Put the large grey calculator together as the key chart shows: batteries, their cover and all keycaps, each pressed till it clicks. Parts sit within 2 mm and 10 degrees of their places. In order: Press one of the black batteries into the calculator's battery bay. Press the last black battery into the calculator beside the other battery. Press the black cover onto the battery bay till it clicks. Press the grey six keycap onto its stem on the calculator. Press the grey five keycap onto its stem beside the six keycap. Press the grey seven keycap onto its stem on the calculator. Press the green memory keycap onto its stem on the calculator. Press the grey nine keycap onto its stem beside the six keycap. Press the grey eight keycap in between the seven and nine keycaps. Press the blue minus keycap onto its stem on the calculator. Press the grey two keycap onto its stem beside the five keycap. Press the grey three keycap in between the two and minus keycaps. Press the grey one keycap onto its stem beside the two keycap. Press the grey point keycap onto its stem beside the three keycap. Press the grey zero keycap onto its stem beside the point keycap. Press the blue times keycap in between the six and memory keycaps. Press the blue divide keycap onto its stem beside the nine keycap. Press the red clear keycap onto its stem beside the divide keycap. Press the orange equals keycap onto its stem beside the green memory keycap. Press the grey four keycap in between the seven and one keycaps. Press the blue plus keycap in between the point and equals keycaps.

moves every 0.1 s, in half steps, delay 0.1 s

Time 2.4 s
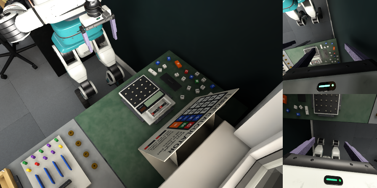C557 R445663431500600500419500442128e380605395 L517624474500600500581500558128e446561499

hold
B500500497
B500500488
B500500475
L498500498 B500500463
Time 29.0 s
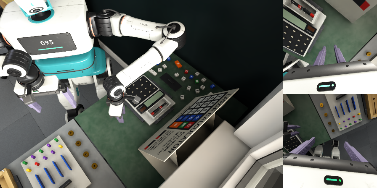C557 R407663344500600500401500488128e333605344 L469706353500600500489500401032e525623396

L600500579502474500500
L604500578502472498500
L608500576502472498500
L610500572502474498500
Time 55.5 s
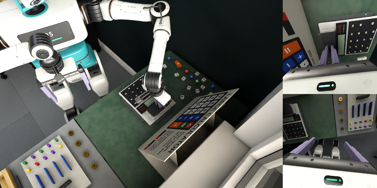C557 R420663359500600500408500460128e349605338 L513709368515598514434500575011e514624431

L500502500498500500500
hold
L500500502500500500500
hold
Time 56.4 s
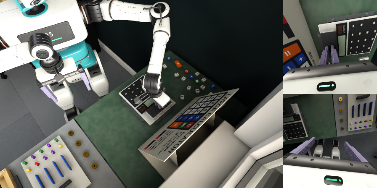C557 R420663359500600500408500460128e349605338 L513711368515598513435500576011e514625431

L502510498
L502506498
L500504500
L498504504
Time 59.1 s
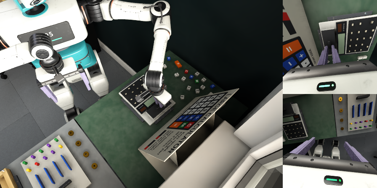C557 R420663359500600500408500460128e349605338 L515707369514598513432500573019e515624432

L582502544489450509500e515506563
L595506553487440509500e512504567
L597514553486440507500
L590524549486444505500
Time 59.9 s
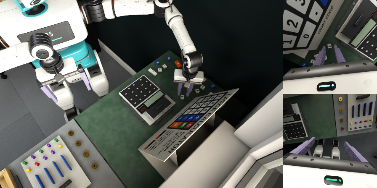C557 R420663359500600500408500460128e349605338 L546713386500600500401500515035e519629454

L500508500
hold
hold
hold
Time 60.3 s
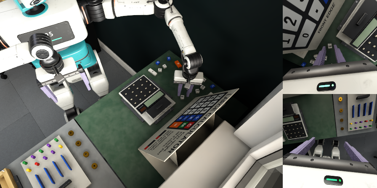C557 R420663359500600500408500460128e349605338 L546715386500600500401500514035e519629454

L500514500
L500528500
L500532500
L500528498
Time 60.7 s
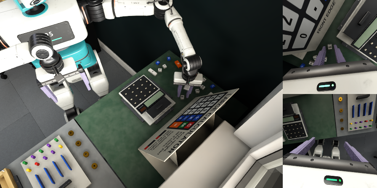C557 R420663359500600500408500460128e349605338 L546719386500600501401500514035e519630453

L500518500
L500508500
L500504500
hold
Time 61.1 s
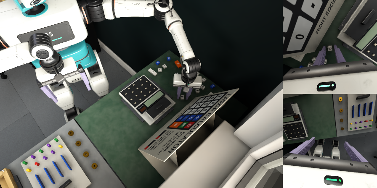C557 R420663359500600500408500460128e349605338 L546722386500600500401500515035e519631452

hold
L500498500500502500465
hold
hold
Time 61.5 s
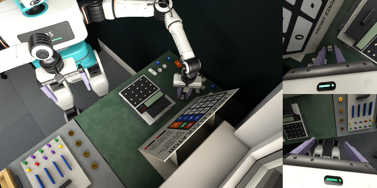C557 R420663359500600500408500460128e349605338 L546722386500600500401500515022e519632452

hold
hold
hold
L500484500
L498466500
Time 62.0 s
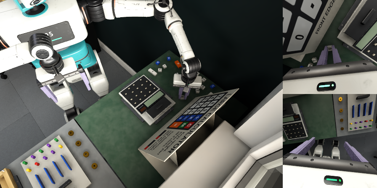C557 R420663359500600500408500460128e349605338 L546722386500600501401500515018e519632452

L486452501500504500500
L468446504500512500500
L437448509500522502500
L411456513500532502500
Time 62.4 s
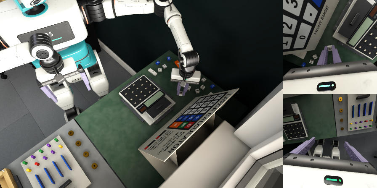C557 R420663359500600500408500460128e349605338 L541711386501600500402501522018e519629456

L393476516502538502500
L383494516502542502500
L379502516502544502500e497494514
L381504518502544502500
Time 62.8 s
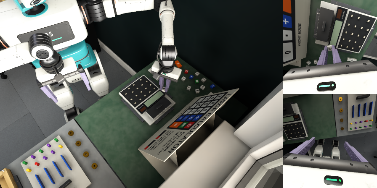C557 R420663359500600500408500460128e349605338 L517706390501600500413501550018e519628464

L387506516500540502500
L399514515500536502500
L425520510502526502500
L454522506502516502500
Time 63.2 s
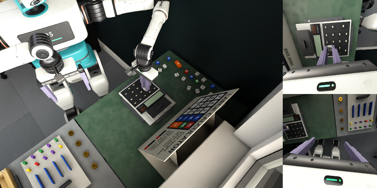C557 R420663359500600500408500460128e349605338 L494708394501600500431501572018e519628464

L478518503
L494512500500502502500
L500506500
hold
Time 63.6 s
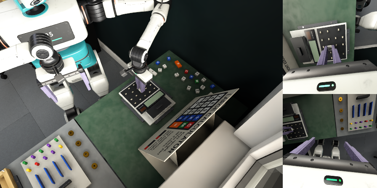C557 R420663359500600500408500460128e349605338 L490712394500600500435500576018e519629462

hold
L500510498
L500522498
L500522500
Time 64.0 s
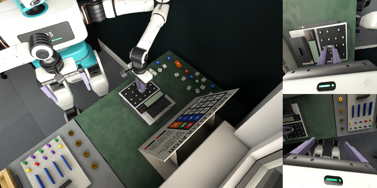C557 R420663359500600500408500460128e349605338 L490713394500600500435500576018e519629461

L500518500
L500516500
L500516500
L500524500
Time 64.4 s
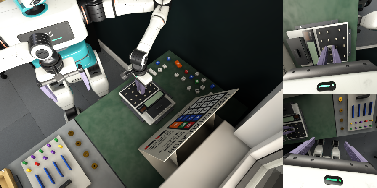C557 R420663359500600500408500460128e349605338 L490716394500600500435500576018e519630460

L500530500
L500522500
L500514500
L500512500
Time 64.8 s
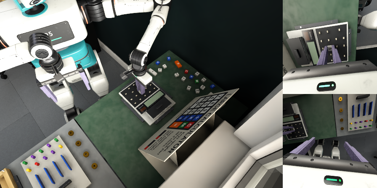C557 R420663359500600500408500460128e349605338 L490716394501600500435500576018e519630460

hold
hold
hold
L502510498
L504506496
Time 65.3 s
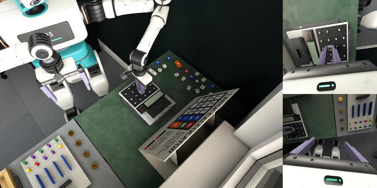C557 R420663359500600500408500460128e349605338 L490716394500600500435500576018e519630460

L504504500
L502502504
L498502502
L494504498
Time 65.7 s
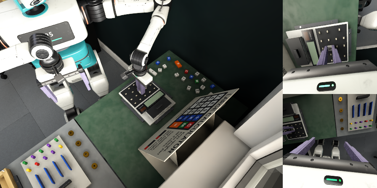C557 R420663359500600500408500460128e349605338 L490716394500600500435500576018e519630461

L498508498
L500512498
L502520498
L502526500
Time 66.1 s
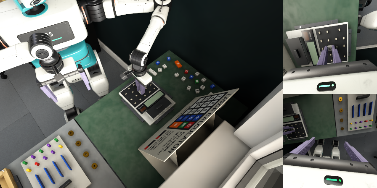C557 R420663359500600500408500460128e349605338 L490717394501600500435500576018e519630460

L500518500
L500508500e500496502
Le500494498
L500506498
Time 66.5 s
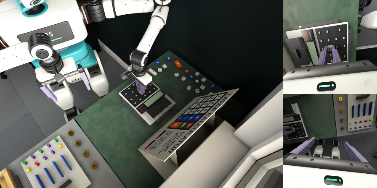C557 R420663359500600500408500460128e349605338 L490717394500600500435500576018e519629460

hold
hold
L500506498498502500510
L500506498498502500505
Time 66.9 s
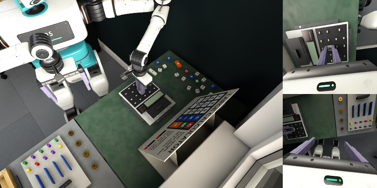C557 R420663359500600500408500460128e349604338 L490717394500600500435500576018e519629460

L500506498500500500500
hold
L500506500
hold
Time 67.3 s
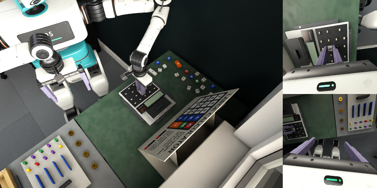C557 R420663359500600500408500460128e349605338 L490718394500600500435500576023e519629460

L500492500
L500480500
L502468500
L506462500
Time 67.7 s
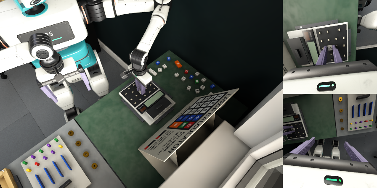C557 R420663359500600500408500460128e349604338 L490715394500600500435500576023e519629460

L524468503500496500512
L550482505500492500500
L580494508500486500500
L608498512500482500500
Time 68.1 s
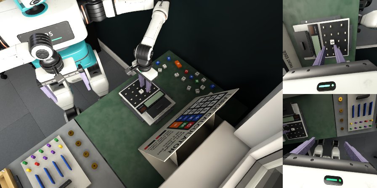C557 R420663359500600500408500460128e349604338 L498709394500600500432500573035e519628465

L623500515500480500500
L627500515500478500500
L627502515500478500500
L628502513500480498500
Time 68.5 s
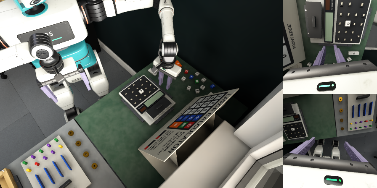C557 R420663359500600500408500460128e349604338 L525709397499600500421500561035e518630471

L624506513500480498500
L614512512502480498500e504494466
L594518509500484496500e504492464
L564520503500490496500
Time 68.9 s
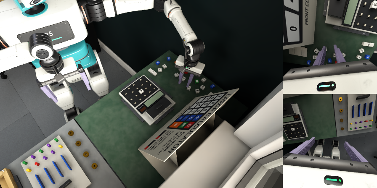C557 R420663359500600500408500460128e349604338 L553711400499600500412499548035e519629465

L534520502
L512516499
L502510500
hold
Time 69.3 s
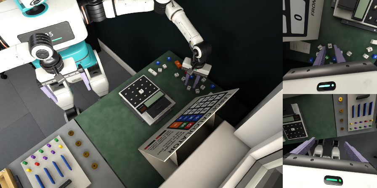C557 R420663359500600500408500460128e349605338 L557714401500600500411500546035e519630463

hold
hold
L500514500500498500500
L500528500
L500532500
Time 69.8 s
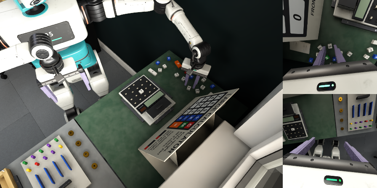C557 R420663359500600500408500460128e349605338 L557716401500600500411500546035e519630462

L500528500
L500518500
L500510500
hold
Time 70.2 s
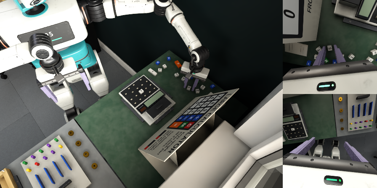C557 R420663359500600500408500460128e349605338 L557722401500600500411500545035e519631461

hold
L500500500500500500465
hold
hold
hold
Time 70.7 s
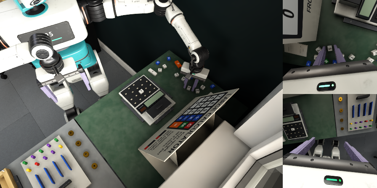C557 R420663359500600500408500460128e349605338 L557722401500600500411500545026e519632461

hold
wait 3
L502484500
L498468500
L484454499500502500500
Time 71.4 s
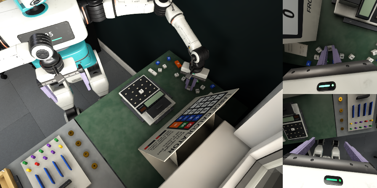C557 R420663359500600500408500460128e349605338 L558720401500600500411500545018e519631462

L464448500500506500500
L434456501500512500500
L404470497500518502500
L384486496500522502500
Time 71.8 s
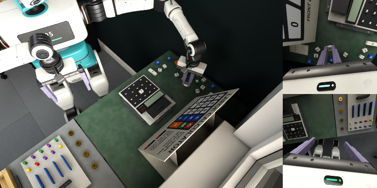C557 R420663359500600500408500460128e349605338 L549711401501600500413501550018e518630468

L374496497502524502500
L370500497502524502500
L370502497500524502500
L378504498500522504500
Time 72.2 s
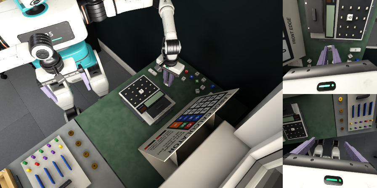C557 R420663359500600500408500460128e349605338 L523709400501600500423501564018e517631474

L392508498502520504500
L420512498502514502500e503492478
L450514497500508502500e501492484
L476510499
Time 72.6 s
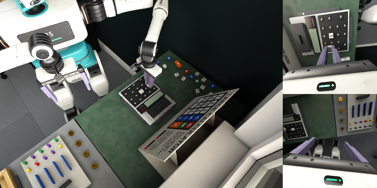C557 R420663359500600500408500460128e349604338 L500710400501600500433501574018e518630472

L492508500500502502500
hold
hold
hold
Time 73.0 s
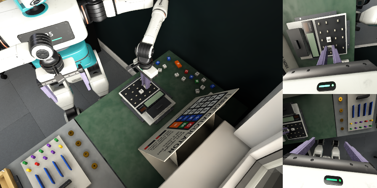C557 R420663359500600500408500460128e349605338 L497712400500600500435500576018e518630470

L500512500
L498522500
L498522500
L498516500
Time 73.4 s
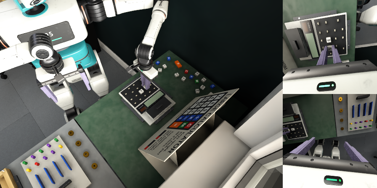C557 R420663359500600500408500460128e349605338 L496715400500600500435500576018e518630470

L500516500
L500516498
L500520500
L498522500
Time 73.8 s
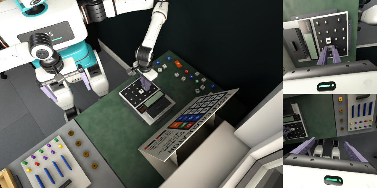C557 R420663359500600500408500460128e349605338 L497717400500600500435500576018e518631469

L498516500
L498508500
L498506500
hold
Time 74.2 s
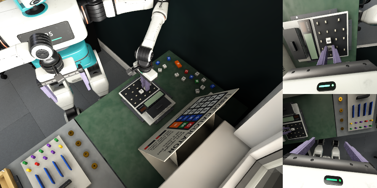C557 R420663359500600500408500460128e349605338 L497717400500600500435500576018e518631469

hold
hold
L498506500500500500510
L498506500500500500505
hold
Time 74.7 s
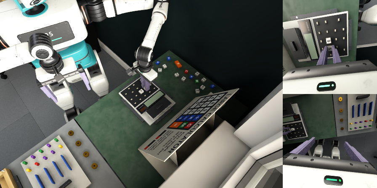C557 R420663359500600500408500460128e349605338 L497717400501600500435500576018e518631469

hold
hold
hold
L500496500
L500486500
